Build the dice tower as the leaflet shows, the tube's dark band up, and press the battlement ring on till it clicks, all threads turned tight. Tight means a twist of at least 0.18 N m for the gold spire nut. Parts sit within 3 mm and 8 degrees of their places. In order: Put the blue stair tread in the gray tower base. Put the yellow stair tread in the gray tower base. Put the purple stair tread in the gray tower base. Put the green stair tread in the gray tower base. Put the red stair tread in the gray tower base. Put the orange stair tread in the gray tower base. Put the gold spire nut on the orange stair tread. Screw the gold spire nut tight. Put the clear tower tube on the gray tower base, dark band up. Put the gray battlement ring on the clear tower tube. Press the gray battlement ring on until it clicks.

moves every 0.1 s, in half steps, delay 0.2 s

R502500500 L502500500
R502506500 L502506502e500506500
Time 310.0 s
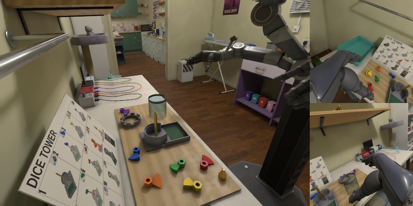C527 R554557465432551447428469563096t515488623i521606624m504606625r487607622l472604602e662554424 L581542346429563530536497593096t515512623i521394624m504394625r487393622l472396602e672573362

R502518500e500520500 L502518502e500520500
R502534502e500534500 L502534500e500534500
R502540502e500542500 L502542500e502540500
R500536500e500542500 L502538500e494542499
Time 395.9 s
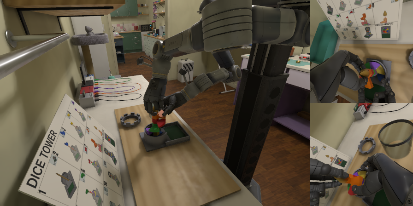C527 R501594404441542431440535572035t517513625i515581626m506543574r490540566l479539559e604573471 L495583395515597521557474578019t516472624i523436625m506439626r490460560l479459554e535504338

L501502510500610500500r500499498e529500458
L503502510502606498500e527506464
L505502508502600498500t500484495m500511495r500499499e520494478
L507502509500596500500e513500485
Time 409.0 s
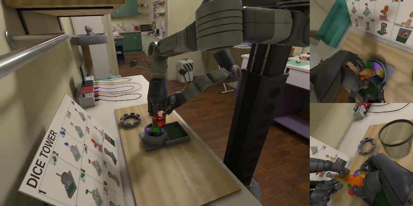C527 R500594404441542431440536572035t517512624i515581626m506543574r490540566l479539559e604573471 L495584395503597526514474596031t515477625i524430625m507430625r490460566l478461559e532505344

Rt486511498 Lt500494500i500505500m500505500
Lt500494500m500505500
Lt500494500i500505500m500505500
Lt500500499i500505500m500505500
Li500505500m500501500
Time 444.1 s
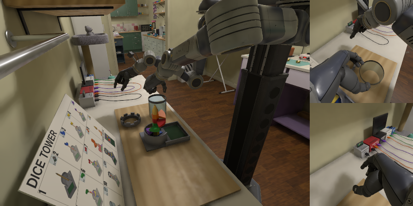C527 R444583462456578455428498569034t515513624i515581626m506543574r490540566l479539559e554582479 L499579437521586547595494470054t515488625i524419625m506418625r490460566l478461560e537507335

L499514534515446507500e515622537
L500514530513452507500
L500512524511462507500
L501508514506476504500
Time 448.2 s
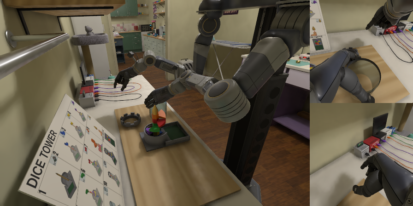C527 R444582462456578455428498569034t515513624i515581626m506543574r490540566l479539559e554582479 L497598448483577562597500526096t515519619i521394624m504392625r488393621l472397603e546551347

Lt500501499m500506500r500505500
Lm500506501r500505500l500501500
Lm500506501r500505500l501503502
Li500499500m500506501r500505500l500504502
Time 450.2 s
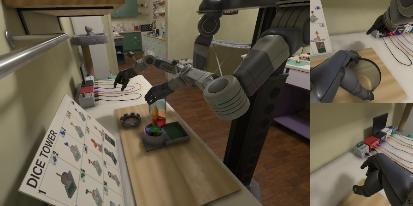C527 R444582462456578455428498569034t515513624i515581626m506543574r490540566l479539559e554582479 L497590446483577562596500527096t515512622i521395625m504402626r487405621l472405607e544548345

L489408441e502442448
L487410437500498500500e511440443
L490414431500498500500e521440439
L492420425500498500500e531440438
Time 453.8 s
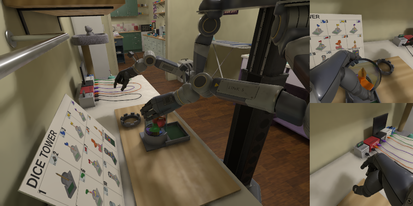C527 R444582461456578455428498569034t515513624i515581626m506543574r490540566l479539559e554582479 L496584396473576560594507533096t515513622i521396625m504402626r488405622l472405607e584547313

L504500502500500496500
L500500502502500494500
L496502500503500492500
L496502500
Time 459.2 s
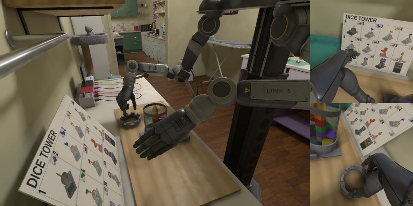C527 R462606433513599493456500410057t514500625i516597623m505548589r490539574l479538563e534575486 L495581349455577546571499570096t515524617i521383617m504382619r487382615l472388596e605536306

Rt500491491m500527494r502551491l491565486
Rm500511495r503520491l499527483
Rr503509495l501509490
R500506500t500505505i500495505m500497504r501497503l504498502
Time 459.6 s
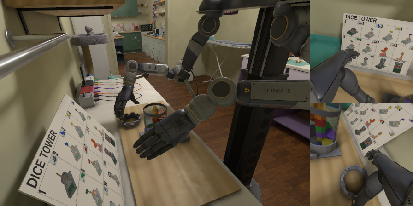C527 R462606433513599493456500410096t514464607i521629607m504624611r485622610l468616593e534575486 L495581349455577546571499570096t515524617i521383617m504382619r487382615l472387596e605536306

R500520498502500502500m500496504r500496504l502499501
R500530496m500495504r500495504
R500534496t500504503i500494504m500495504r500496504l501498503
R502534500i500494504m500495504r500495504
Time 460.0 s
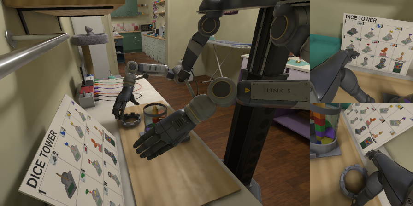C527 R462609433513599494456500410096t515467610i521626610m504626612r488626609l471621589e534575486 L495581349455577546571499570096t515524617i521383617m504382619r487382615l472387596e605536306

R502532502t500503502i500495504m500495504r500495504
R502526502t500503502i500496503m500495504r500494504l501497503
R502518500t500503502i500496503m500495504r500495504l500496504
R502510500t500503502i500495504m500495504r500495503
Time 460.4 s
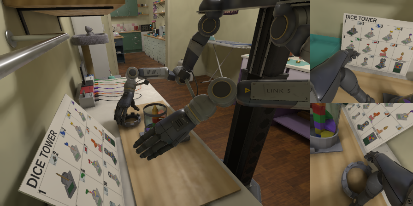C527 R462616432512599494456500410096t515471613i521620615m504620617r488621613l471618591e536576485 L495581348455577546571499570096t515524617i521383617m504382619r487382615l472387596e605536306

Rt500503502i500496503m500494503r500494503l500495504
Rt500504502i500495503m500494503r500494503l500495504
Rt500504502i500493504m500494503l500495504
Rt500504503m500495503r500496502l500495504
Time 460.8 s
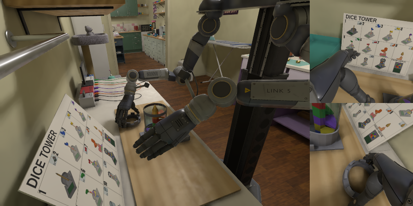C527 R462619432512599494456500410096t515475616i521615619m504614621r488614617l472614595e536576485 L495581349455577546571499570096t515524617i521383617m504382619r487382615l472387596e605536306

Rt500504502i500494503m500495502r500496502
Rt500504502i500499500m500495501r500496502l501493504
Rt500506503m500495500r500497501l500494504
Rt501500500m500494500r500495501
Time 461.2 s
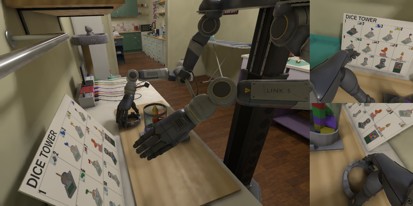C527 R462619432512599494456500410096t515480619i521609623m504607625r488608620l472608600e536576485 L495581349455577546571499570096t515524617i521383617m504382619r487382615l472387596e605536306

Rm500494500r500494500l500499501
Rt500504501i500498500m500498500r500496500l500498501
Rt499513504i500495502m500499501
Rt499520506i500492503m500498501
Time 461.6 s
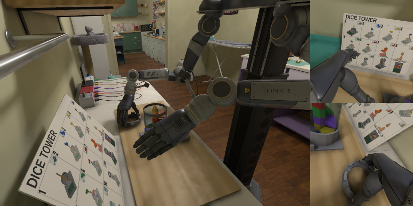C527 R462619432512599494456500410096t516481619i521609622m504602625r488603622l472602604e536576485 L495581349455577546571499570096t515524617i521383617m504382619r487382615l472387596e605536306

R502490500t499517504m500494501
R504474498500502500500i500491503m500492501r500499500
R509450493500504500500r500496501
R517430487500504500500m501491501e498498506
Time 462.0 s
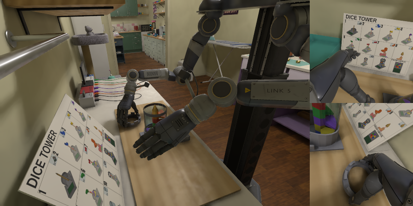C527 R462618432512599494456500410096t515486622i521607623m504604625r488602621l472600604e536576485 L495580349455577546571499570096t515524617i521383617m504382619r487382615l472387596e605536306

R528416478500506500500i499491503e498498506
R536410471500506500500
R545408466500506500500
R547410462500506500500
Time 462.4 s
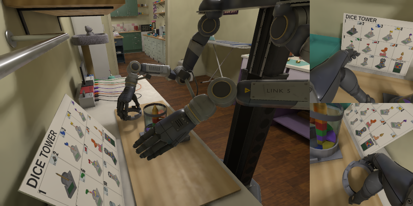C527 R465604429512599494453500412096t515486622i522608623m504604625r488601622l472600604e536576485 L495581349455577546571499570096t515524617i521383617m504382619r487382615l472387596e606536306

R552414458498506500500
R556418454498506500500
R558426447500506498500
R561438439500506498500
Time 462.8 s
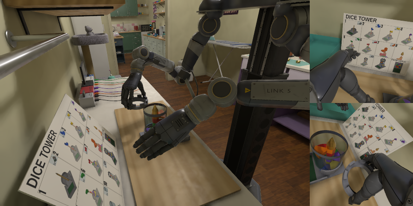C527 R475584420511599493449500414096t515486622i521608623m504604625r488600622l472600604e534576483 L495581348455577546571499570096t515524617i521383617m504382619r487382615l472387596e605536306

R562460433500506500500
R558482430500506500500
R547498440t498514503
R534506455498504500500
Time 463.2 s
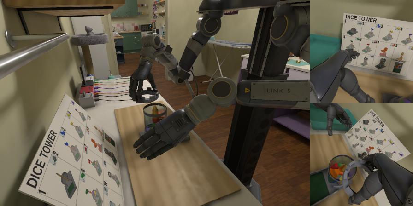C527 R488571407511599493444500417096t515486622i521608623m504604625r488600622l472600604e529573478 L495581348455577546571499570096t515524617i521383617m504382619r487382615l472387596e605536306

R520506472
hold
hold
hold
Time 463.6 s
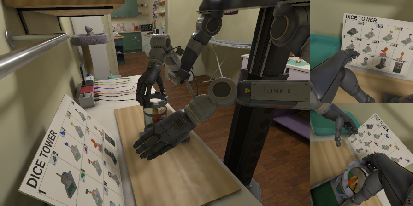C527 R496572396511599492442500419096t515485621i521607623m504603625r488600622l472600604e529573473 L495581348455577546571499570096t515524617i521383617m504382619r487382615l472387596e605536306

hold
R502512500500496498500
R502524500500490498500
R502524500
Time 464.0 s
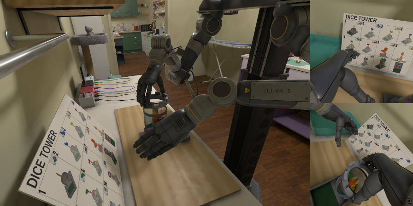C527 R496572395511599492442499419096t514485621i521607623m504603626r488600622l472600604e529573473 L495581348455577546571499570096t515524617i521383617m504382619r487382615l472387596e605536306

R502518502
R502512502
R500510502
R500512502
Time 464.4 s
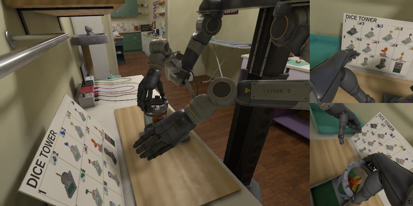C527 R496577395512599493446500416096t514485621i521607623m504603626r488600622l472600604e532575474 L495581348455577546571499570096t515524617i521383617m504382619r487382615l472387596e605536306

R502514502
R502514502
R502518502
R502524502
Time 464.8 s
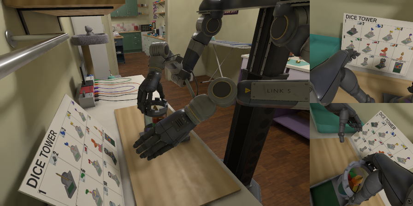C527 R496579395512599492446500416096t514485621i521607623m504603625r488600622l472600604e534576475 L495580348455577546571499570096t515524617i521383617m504382619r487382615l472387596e605536306

R502530502t501517503i499492502m500494500r500499500
R502532502
R502532502
hold
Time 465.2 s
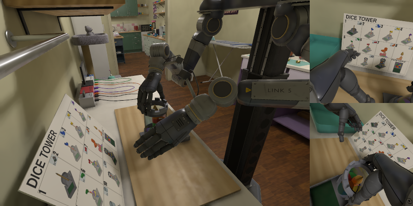C527 R496580395511599492446499416096t515485621i522608623m504603625r488600622l472600604e535576475 L495580349455577546571499570096t515524617i521383617m504382619r487382615l472387596e605536306

R502526500
R502516500e502500506
R502506500
R502498500
